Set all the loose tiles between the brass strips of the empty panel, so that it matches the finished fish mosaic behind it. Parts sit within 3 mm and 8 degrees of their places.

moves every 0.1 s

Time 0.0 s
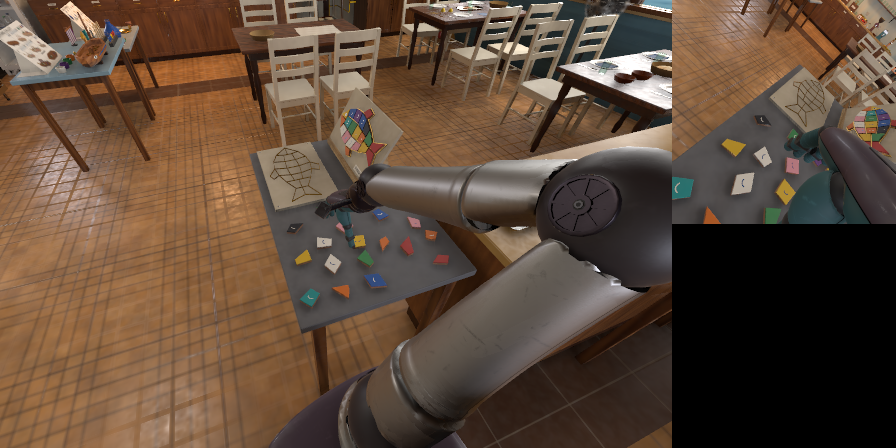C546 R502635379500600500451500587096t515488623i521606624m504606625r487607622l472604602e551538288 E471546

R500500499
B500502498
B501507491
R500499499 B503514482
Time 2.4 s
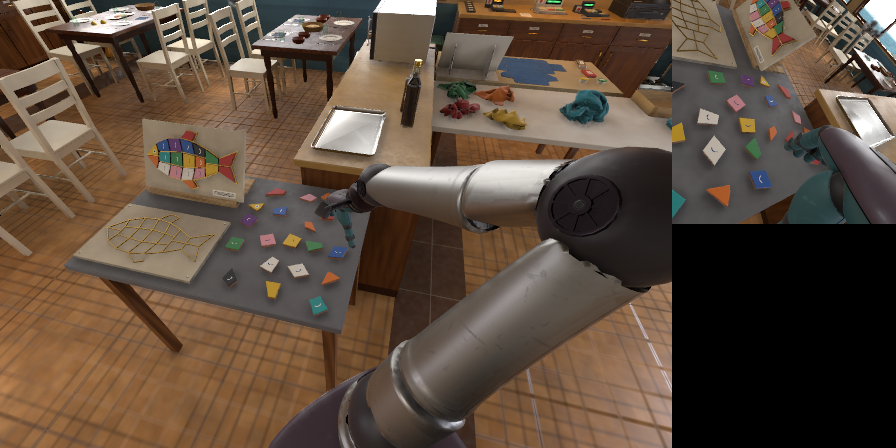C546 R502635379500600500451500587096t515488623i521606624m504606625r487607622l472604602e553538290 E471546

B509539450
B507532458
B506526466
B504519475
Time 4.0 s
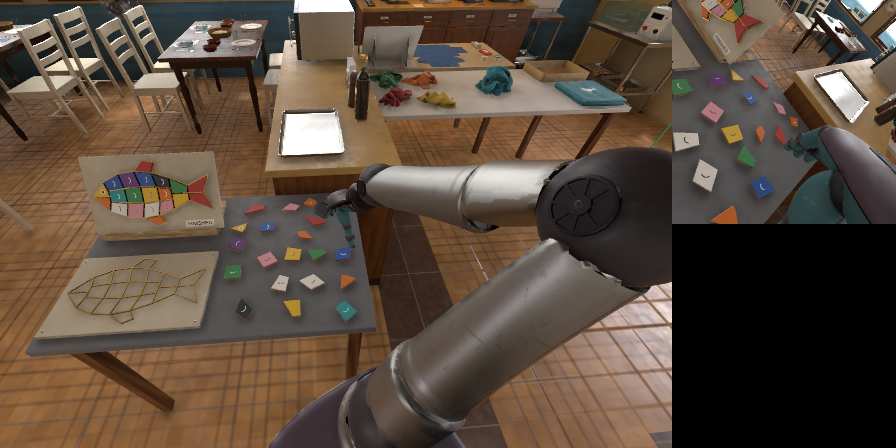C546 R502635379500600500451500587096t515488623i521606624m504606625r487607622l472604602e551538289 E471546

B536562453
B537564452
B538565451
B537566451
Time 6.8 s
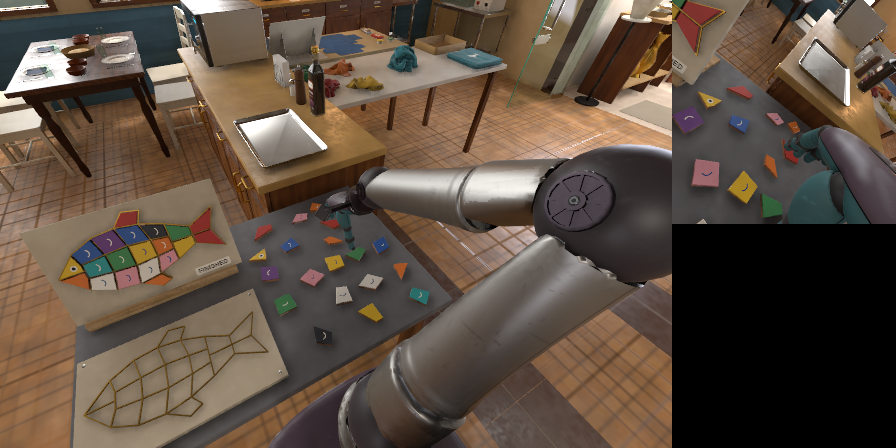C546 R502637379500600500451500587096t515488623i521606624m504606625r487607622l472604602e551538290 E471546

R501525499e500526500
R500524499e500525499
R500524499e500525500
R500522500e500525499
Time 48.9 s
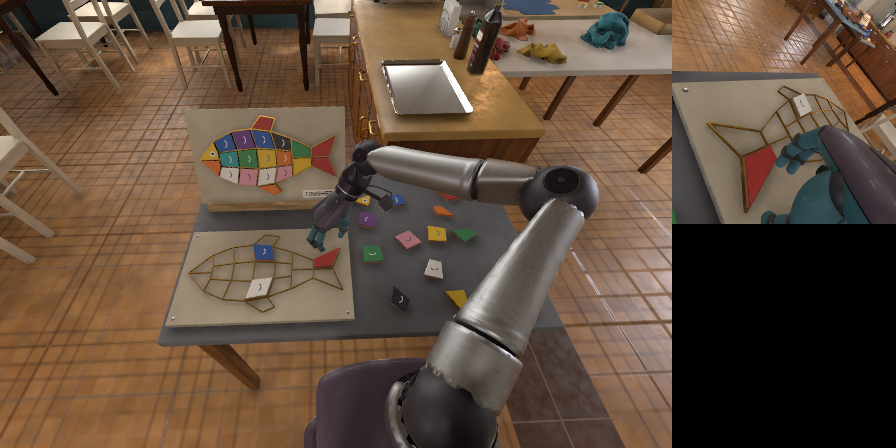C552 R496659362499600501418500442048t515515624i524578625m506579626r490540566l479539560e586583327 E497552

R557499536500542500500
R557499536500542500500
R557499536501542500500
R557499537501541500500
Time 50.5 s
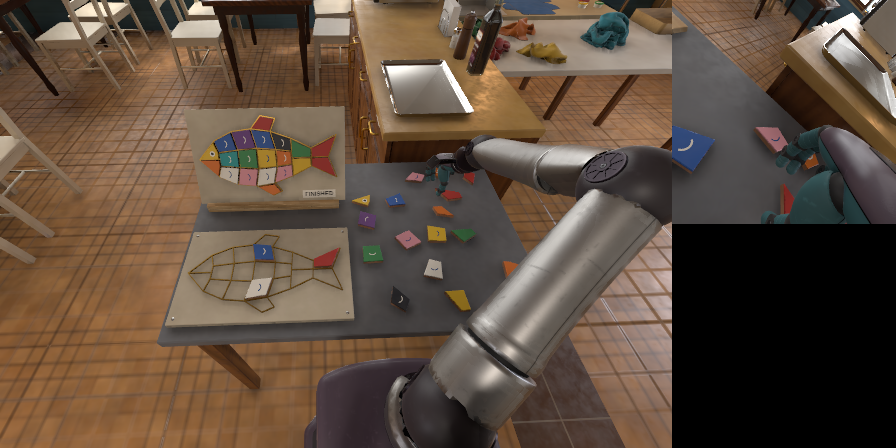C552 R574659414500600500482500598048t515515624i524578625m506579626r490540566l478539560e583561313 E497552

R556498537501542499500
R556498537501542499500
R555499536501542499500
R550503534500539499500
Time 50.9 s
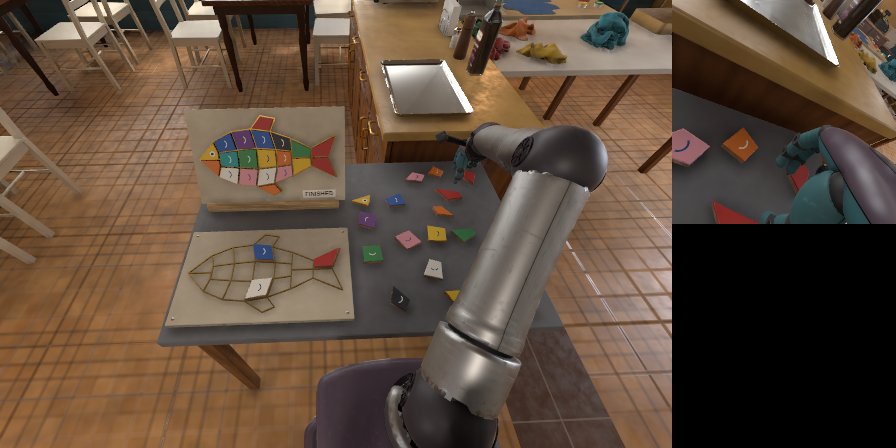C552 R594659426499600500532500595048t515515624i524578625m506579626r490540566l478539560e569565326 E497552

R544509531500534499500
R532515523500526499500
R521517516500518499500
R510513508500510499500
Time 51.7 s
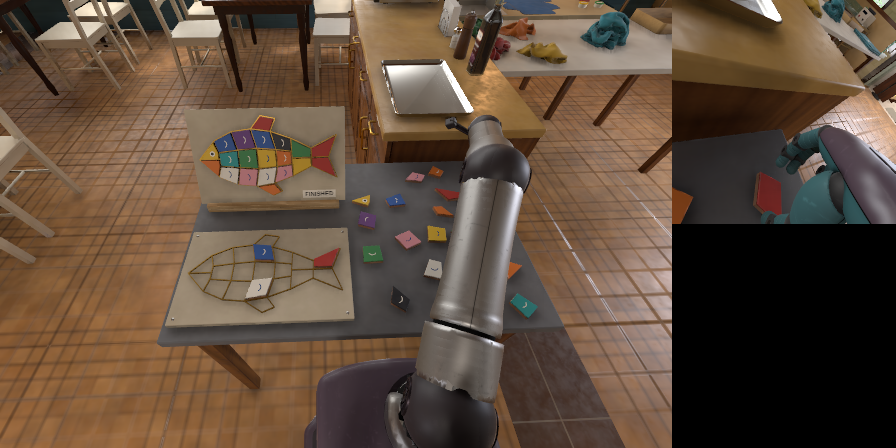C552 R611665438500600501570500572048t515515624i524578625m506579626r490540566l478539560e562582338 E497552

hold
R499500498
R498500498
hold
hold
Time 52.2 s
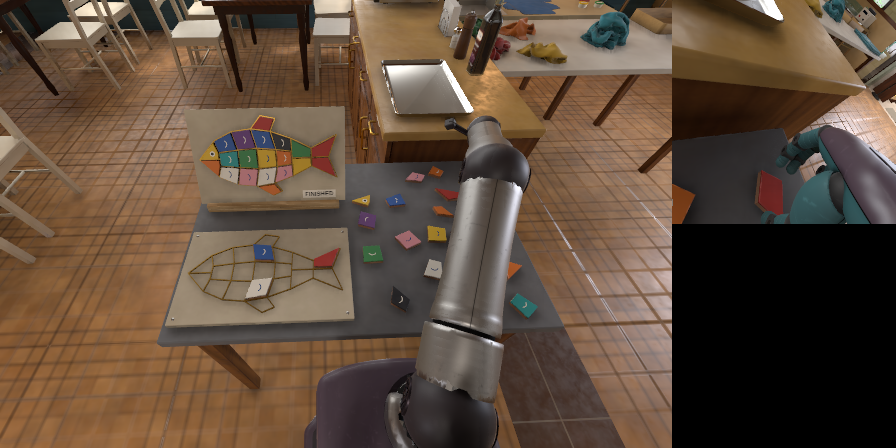C552 R610665438500600500570500572048t515515624i524578625m506579626r490540566l478539560e562581338 E497552

R500499499
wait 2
R501502500500501500500
R502506501
R501512501
R501516500t500505500i500495500m500495500
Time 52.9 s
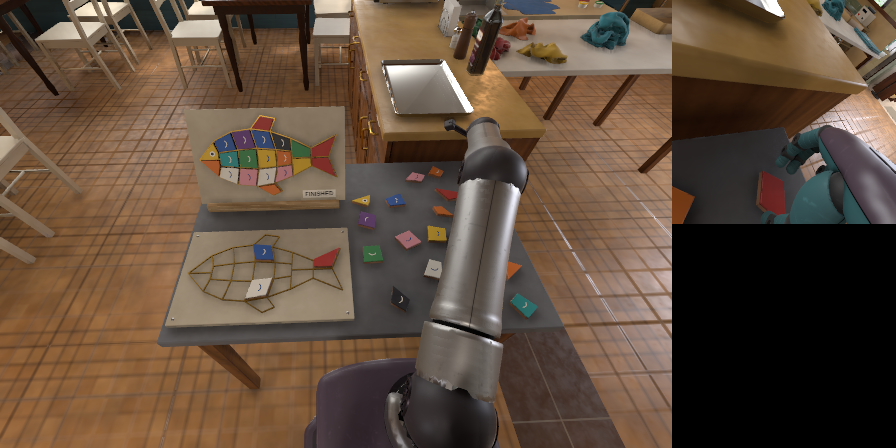C552 R611666438500600500570500571048t515515624i524578625m506579626r490540566l478539560e562583339 E497552

R500513500
R500509499t500505500i500495500m500495500
Rt500504500i500495500m500495500
Rt500504500i500495500m500495500
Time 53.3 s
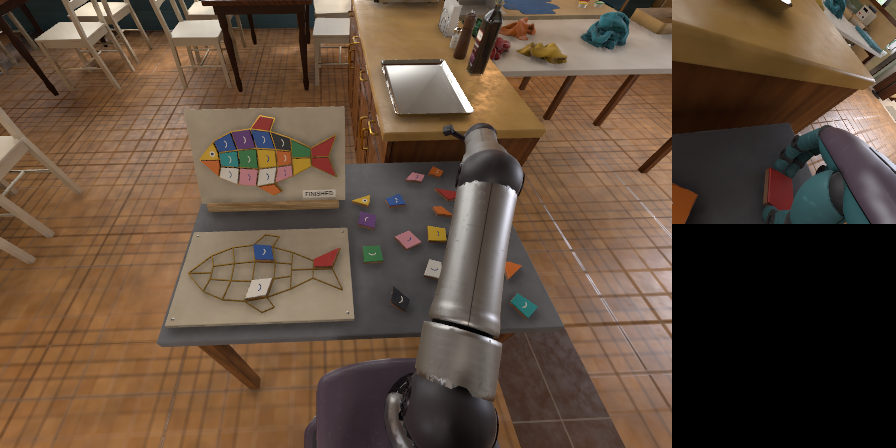C552 R611671438500600500570500571037t515520625i524571625m506573626r490540566l478539560e562586340 E497552

Rt500499500i500495500m500499500
Rt500503499i500499499m500498499
Rt501509498i500498499m500496498r500500499l500500498
R500498499t501515497i499496499m500494498r500500497l501500497
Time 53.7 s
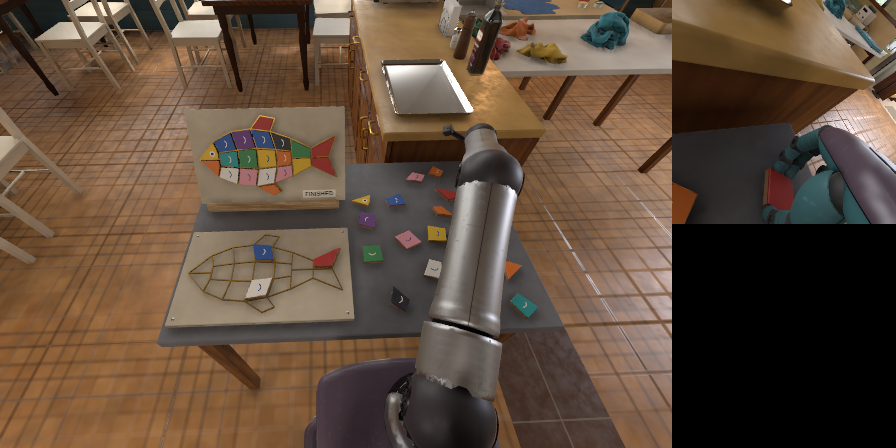C552 R611671438500600500570500571035t515521624i524570625m506571625r490540565l478539559e562586340 E497552

R500492499i499495499
R498486498500501500500i499494499r500500497l501501497
R492479494500502500500m500493498r500500497
R483476487500505500500l500500498
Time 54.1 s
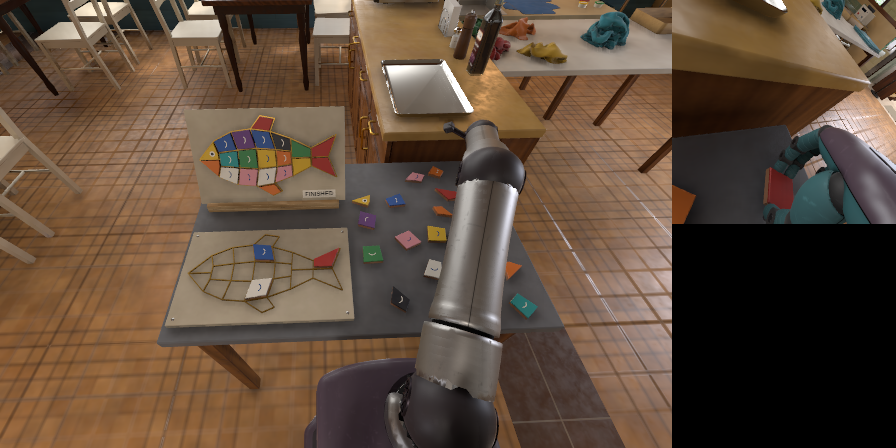C552 R611669438500600500571500571033t515522624i523569625m506571625r491540562l479540556e561583339 E497552

R469474476500508500500r499500497l500500498
R457475466500511499500
R445482458499514499500r500501497l500501498
R438490453499516500500
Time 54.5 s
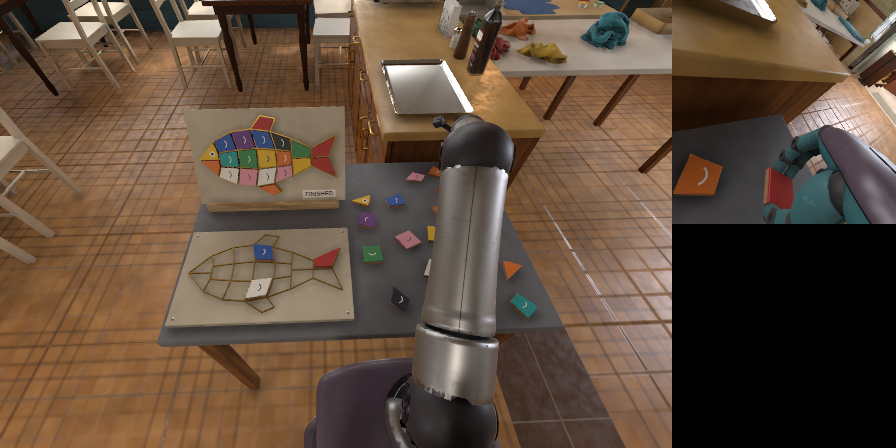C552 R598660428500600501578499562033t515522624i523569625m506571625r490541559l479540553e547568335 E497552

R432497453499518500500e435470481
R431499453500518500500r500501499l500501498e436477479
R429500455499518500500e438483478
R429500456499518500500e441487477
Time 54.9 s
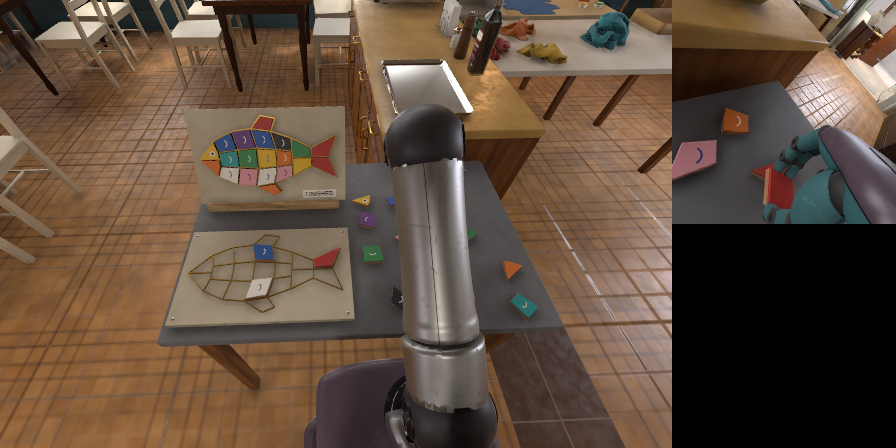C552 R575659412500600501589499545033t515522624i523569625m506571625r490542557l478541551e525558327 E497552

R427500458499519500500r499501499e446491476
R427500460499519500500
R426500462499519500500
R425500464499518500500
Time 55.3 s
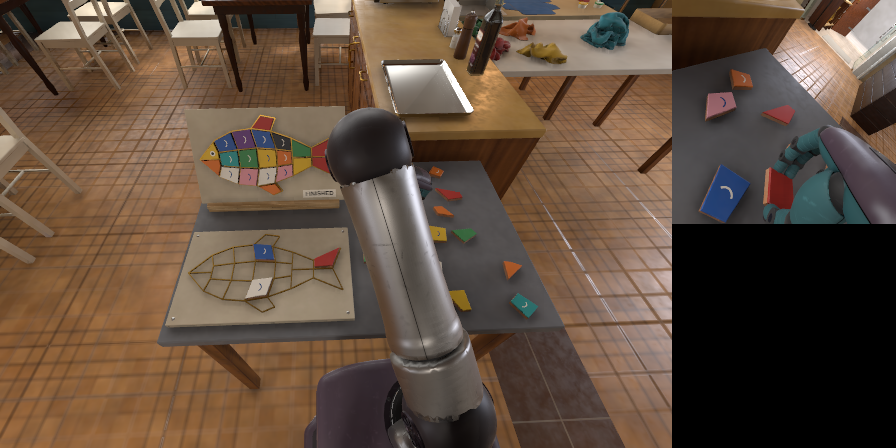C552 R550659399500600501597500524033t515522624i523569625m506571625r490543556l478542551e508555319 E497552

R424500466499518500500
R423500467499518500500
R422500469499518500500
R421500471500518500500
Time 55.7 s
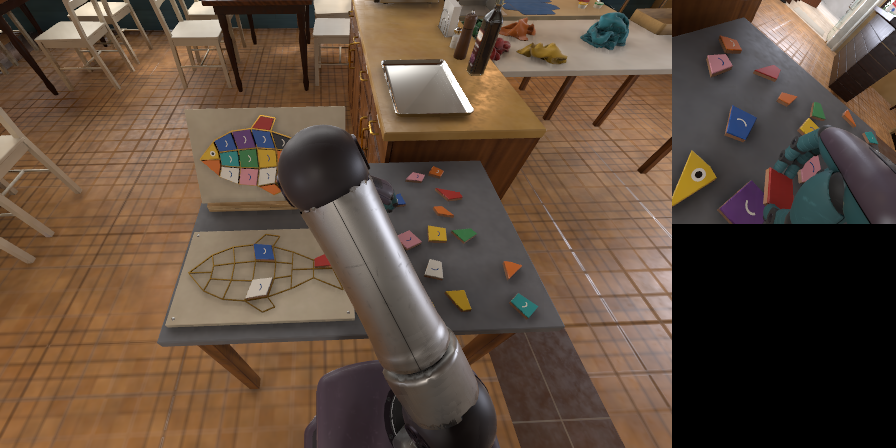C552 R524659388501600500600499503033t515522624i523569625m506571625r490543556l478542551e495556311 E497552

R420500473500518500500
R420500475499518501500
R419500477499518501500
R419501479499518501500
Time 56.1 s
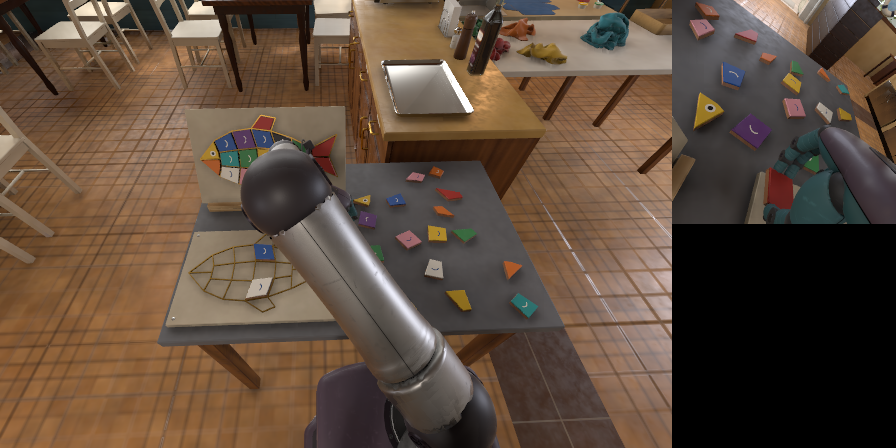C552 R497659379501600501598500481033t515522624i523569625m506571625r490543556l478542551e486561307 E497552

R418501480499518501500
R419501482499518501500
R423501485499517501500
R431503487500515500500
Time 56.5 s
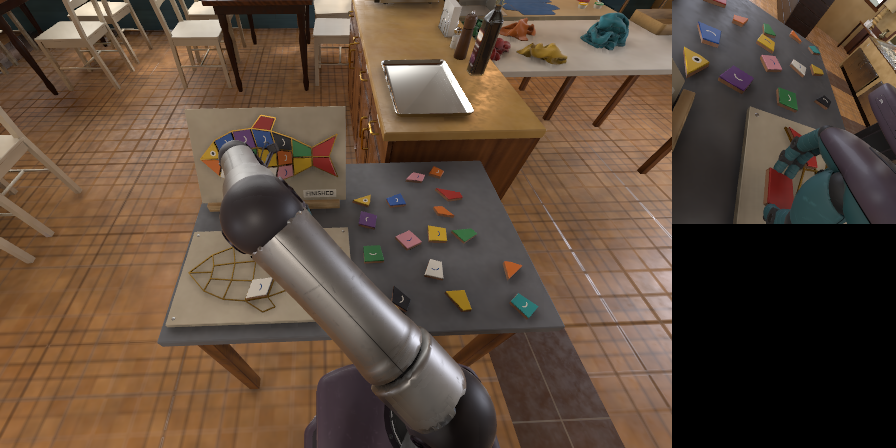C552 R470659373501600500592500461033t515522624i523569625m506571625r490543556l478542551e478571308 E497552

R446508490500511500500
R462513493500508501500
R479511496
hold
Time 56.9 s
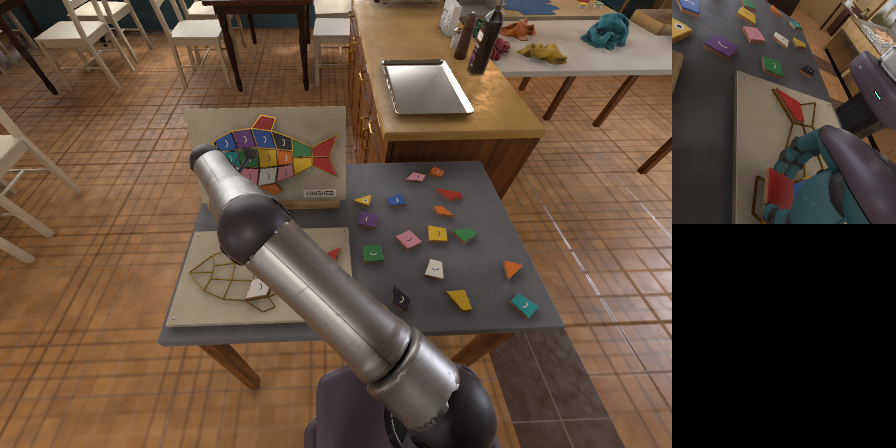C552 R455662371501600500587499452033t515522624i523569625m506571625r490543556l478542551e473582311 E497552

hold
R501500499
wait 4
R502498499
hold
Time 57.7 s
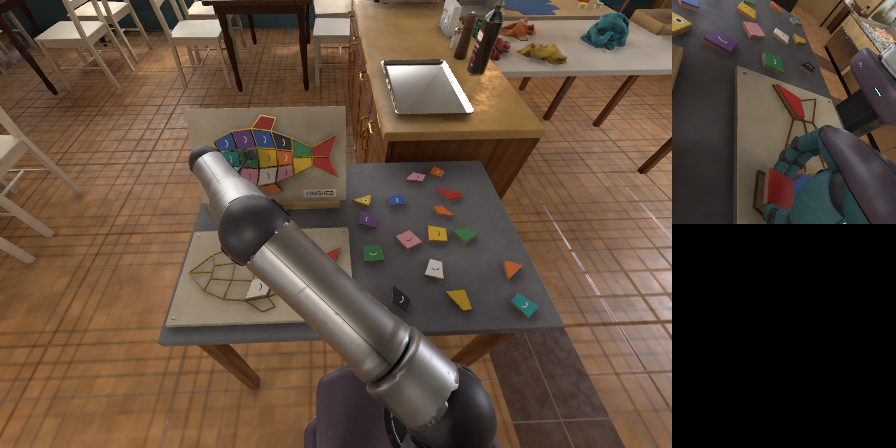C552 R454663371500600500587500451033t515522624i523569625m506571625r490543556l478542551e473582311 E497552

hold
R501499500
hold
hold
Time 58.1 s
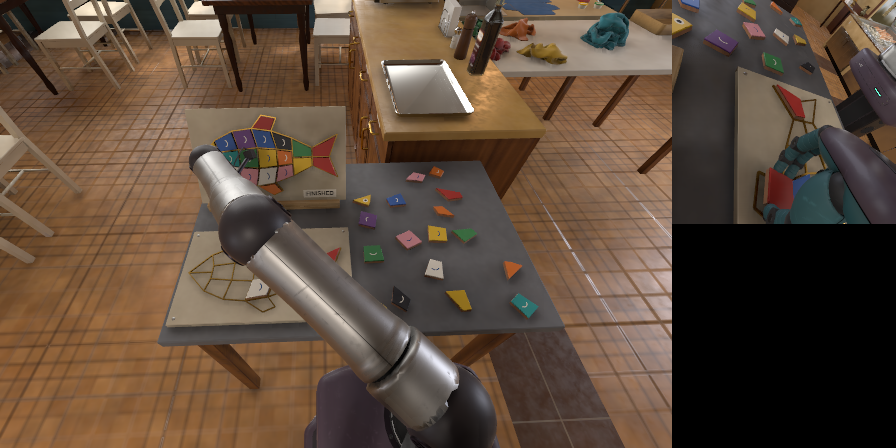C552 R454663371500600500587500451033t515522624i523569625m506571625r490543556l478542551e473582312 E497552

R501504499500500499500
R501508499500499499500
R501511499
R500510500t500509498i500496499m500495499
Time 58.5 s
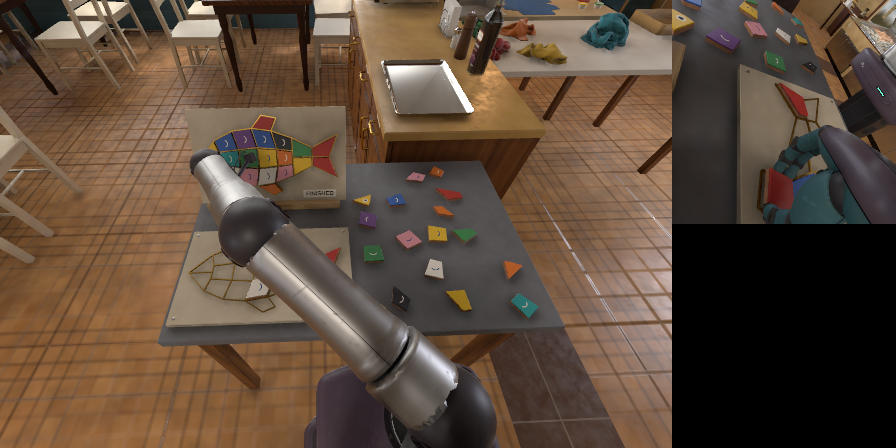C552 R454666371501600500587499452033t515522624i523569625m506571625r490543556l478542551e473584312 E497552

R501507499t500503500i500499500m500498500
R501505499t500499500i500501500m500501500
R501501499t500497500i500503500m500503500
R501498499t500496500i500505500m500505500
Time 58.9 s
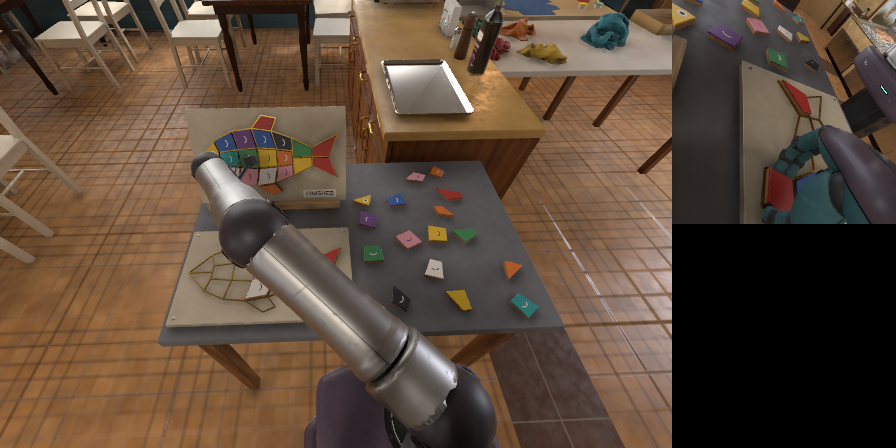C552 R454667371501600500588499452038t515519624i524572625m507574625r490543556l478542551e472585312 E497552

R501492499
R503486500500499500500t500501500i500501500m500499500r500498502l500499501
R511479502500495500500r500498506l501498505
R524477504500489500500r500500505l500499504
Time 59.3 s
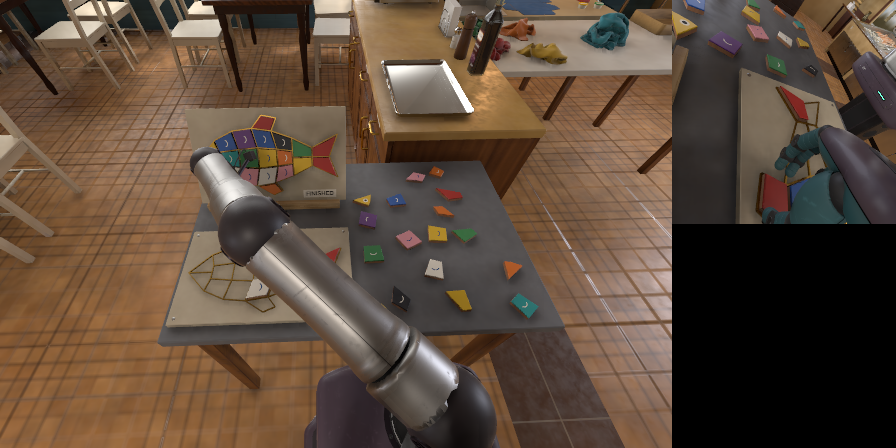C552 R455664371501600500588499453041t515519624i524574625m507574626r490541559l478540552e473583312 E497552

R542481508500480500500r500500503l501499506
R557488511500473500500r500500502e516457484
R570494515500467500500r500500502l501499504
R577497517500464500500r500500502l500500502
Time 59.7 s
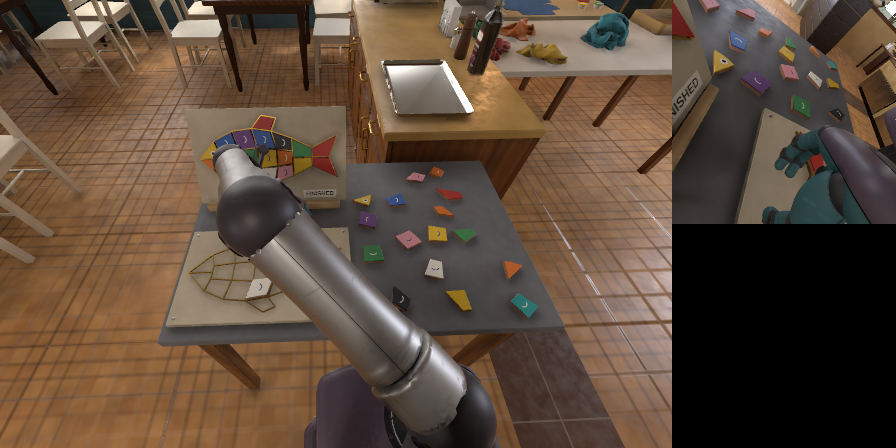C552 R475659376500600500599500484039t515519624i524574625m507574626r490541563l479539559e478569306 E497552

R581499517500462500500r500500502
R582499517501461499500r500500502
R582499517501460499500
R582499517501460500500r500499501
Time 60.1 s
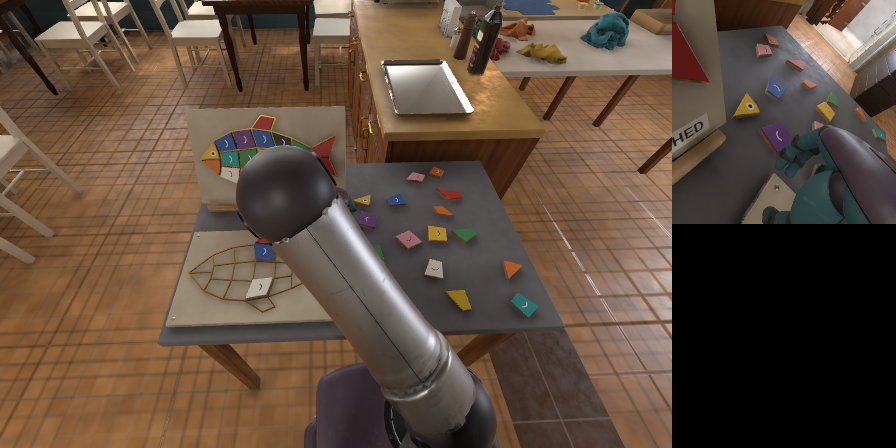C552 R502659382500600500595500530039t515519624i524574625m507574626r490541565l478539560e488555302 E497552

R582499517500461500500
R582499517500461500500
R582499517500461500500
R581499517501462500500
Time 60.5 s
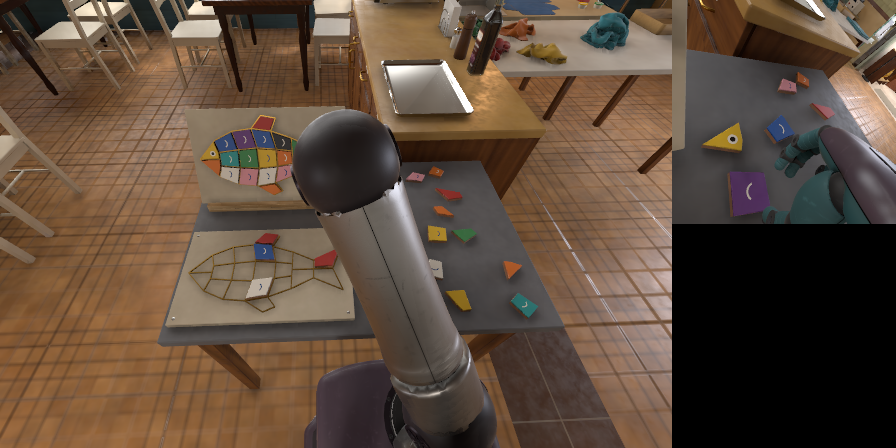C552 R529659389500600499572501569039t515519624i524574625m507574626r490540566l478539560e503546304 E497552

R574499516501465500500
R566499514501469500500
R557499512501473500500
R550499510501476500500e575496508
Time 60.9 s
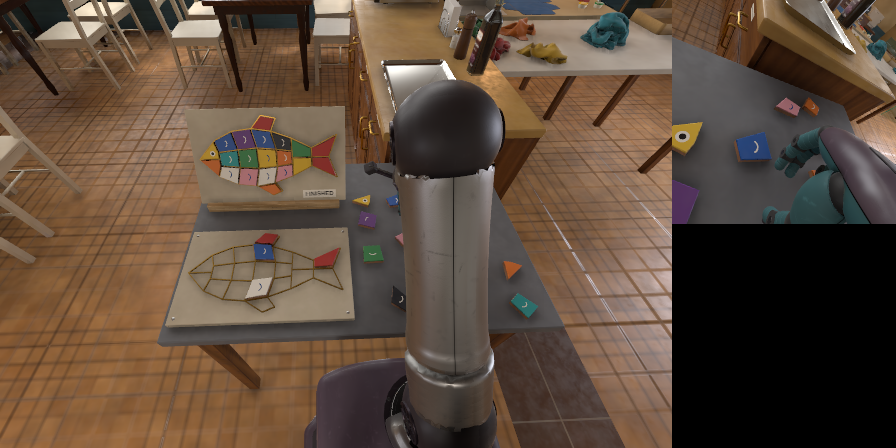C552 R551659393500600499542501591039t515519624i524574625m507574626r490540566l478539560e525542309 E497552

R544499510501479500500e575499503
R540499509501481500500e576503499
R537499508500483500500e577508494
R535498507500484501500e577512490
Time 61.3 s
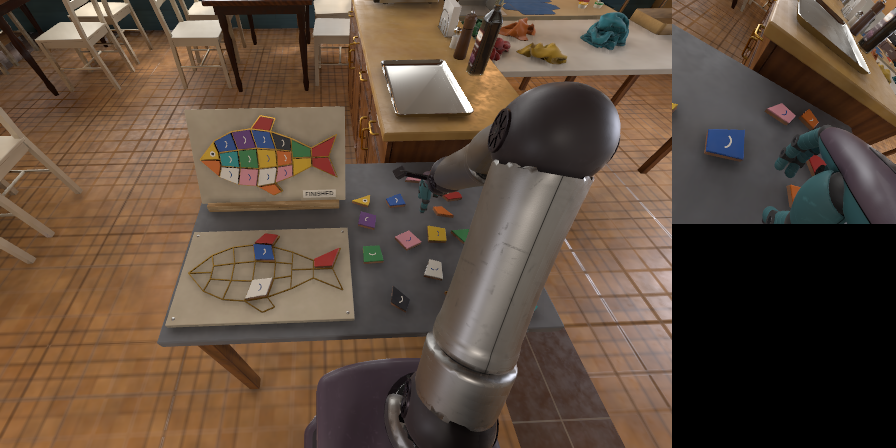C552 R564660397501600499521501598039t515519624i524574625m507574626r490540566l478539560e551543309 E497552

R534501507501485501500e575518488
R533508506501485501500
R530514506501486500500
R524517505501489500500
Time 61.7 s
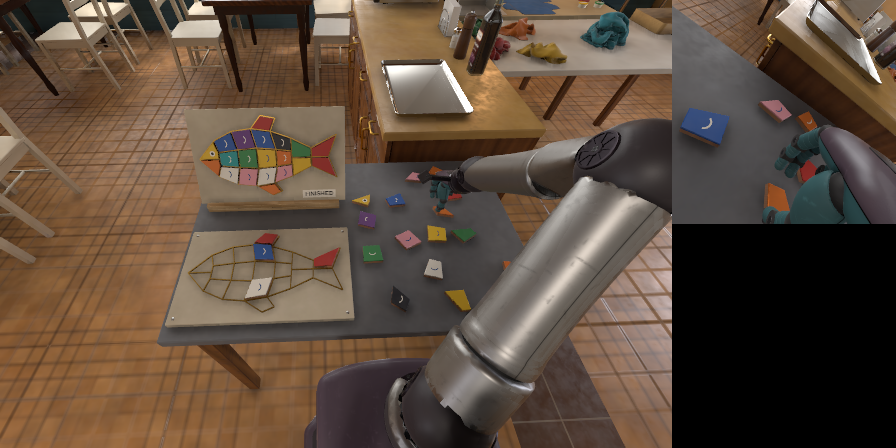C552 R575662399500600500504500600039t515519624i524574625m507574626r490540566l478539560e575550306 E497552

R516515503501493500500
hold
hold
R500500499500499500500
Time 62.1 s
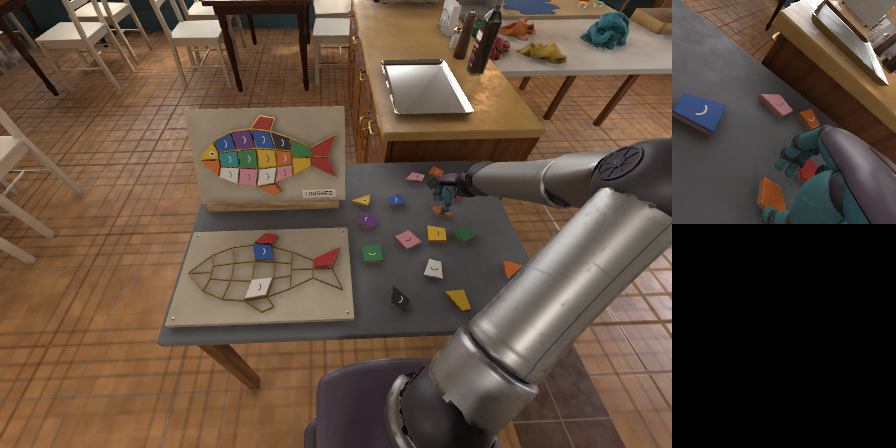C552 R578666400500600500499500600039t515519624i524574625m507574626r490540566l478539560e583555306 E497552

hold
hold
hold
R499508498
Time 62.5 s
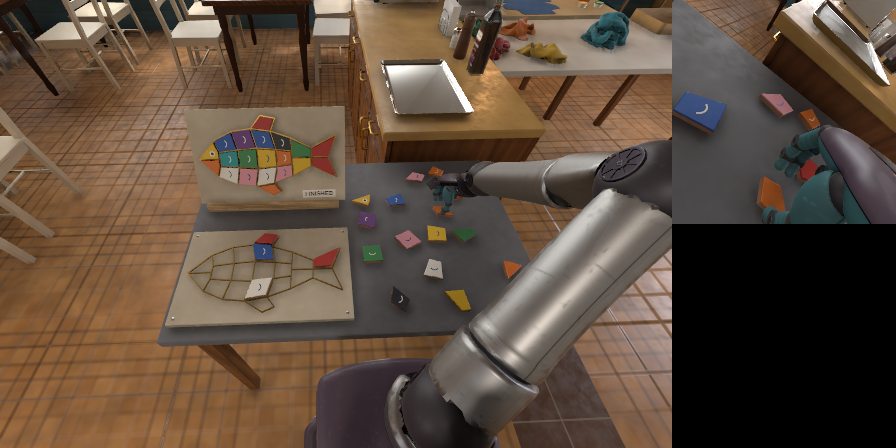C552 R578666400500600500498500600039t515519624i524574625m507574626r490540566l478539560e584556306 E497552

R499515497t500505500i500495500m500494500
R499517497
R499511498i500495500m500494500
R499504499t500504500i500495500m500494500
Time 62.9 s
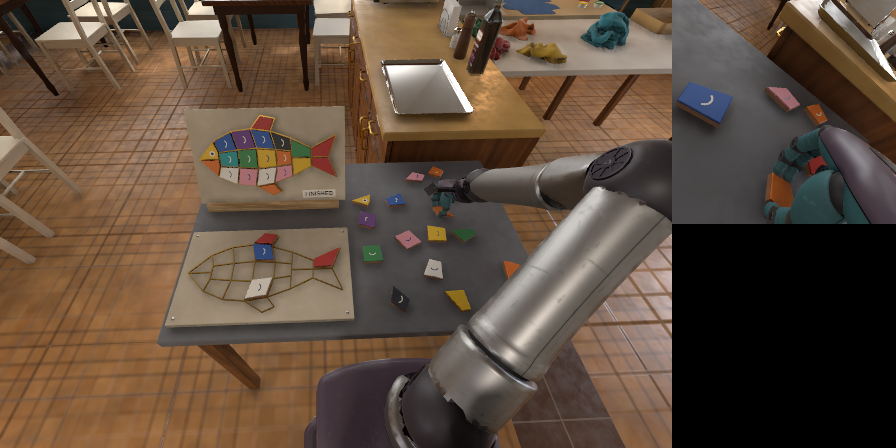C552 R578671399500600500498500600029t515524624i524568625m507567626r490540566l478539560e583557308 E497552

R499501499500501500500t500504500i500495500m500494500
Rt500499500i500495500m500500499
Rt500502500i500499500m500498499
Rt500507498i499498499m500495498r500500499l500500499
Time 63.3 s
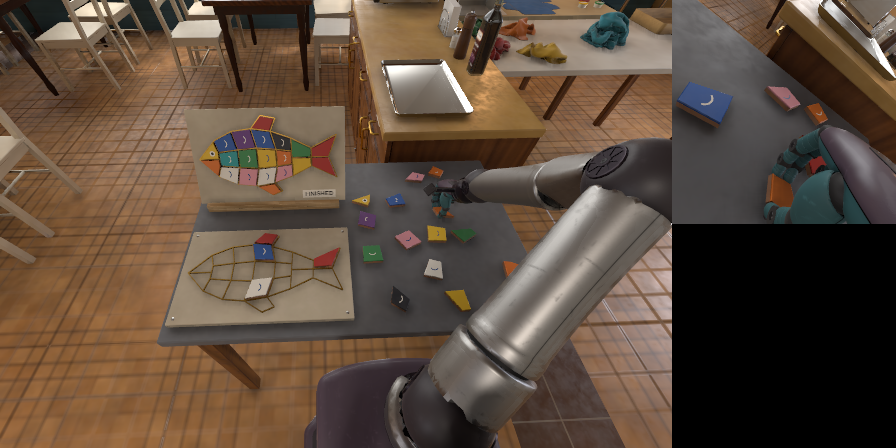C552 R577671399500600500499500600027t515523625i524565626m507566625r490540566l478539560e583557309 E497552

Rt501513497i499497499m499493498r500500497l501500497
Rt501515497i499495499m499493498
R500498499r500500497l501501497
R500493499t501513497i500494498m500492497r500500497
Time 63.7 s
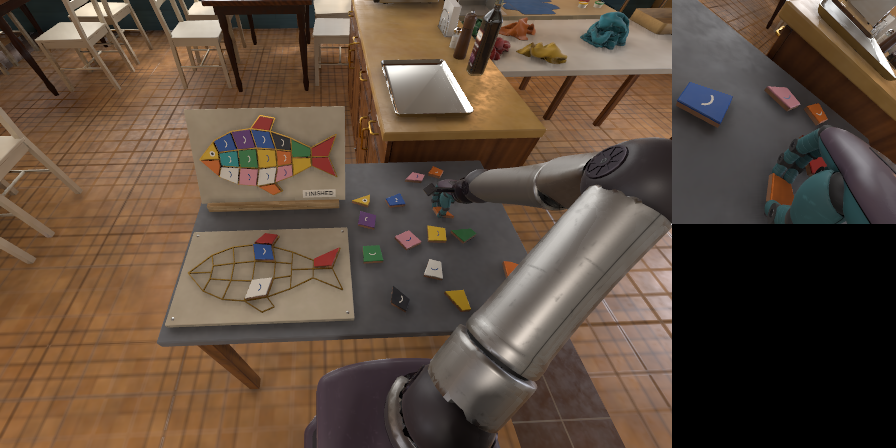C552 R577671399500600500499500600025t515526624i523565626m506566626r490540562l479540556e583557309 E497552

R499487499500499500500m500492497l500500498
R494480495500494501500r500500497l500500498
R486476490499488501500
R475474483499479501500i499495499r500501497l500501498
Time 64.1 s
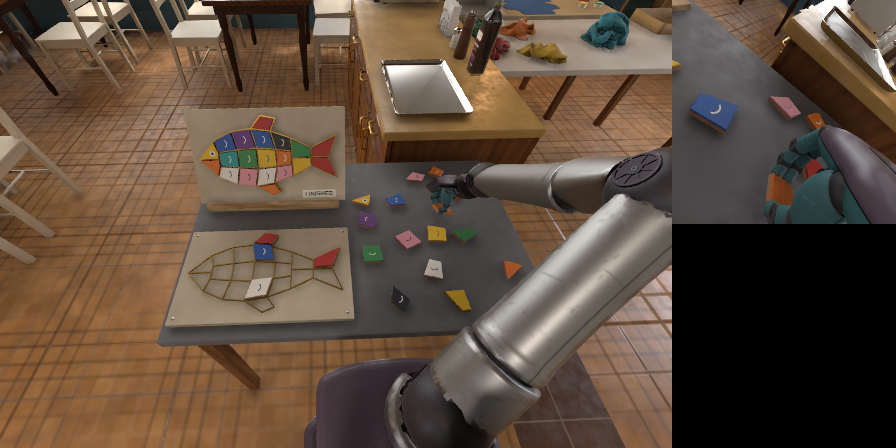C552 R575664397500600499491501600024t515525624i524564625m506565625r490540559l479540554e586556304 E497552

R466474478498472501500
R458481474498465502500
R454489471498461502500t500513497r500501499l500501498
R452496470497459502500
